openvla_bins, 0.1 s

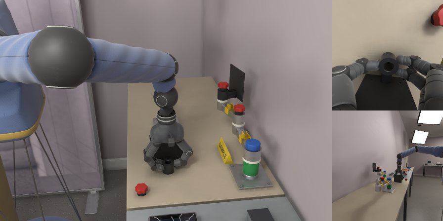R 8 192 1184, 3 90 44, -99 8 -9, 32, tips 0 -28 158, 15 27 160, -15 26 160. Base. Camera 712, -3 -90 -44

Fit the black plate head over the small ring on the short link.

127 117 125 128 128 128 28 128 128 128 128 129 129 128 128 128 128 128 128
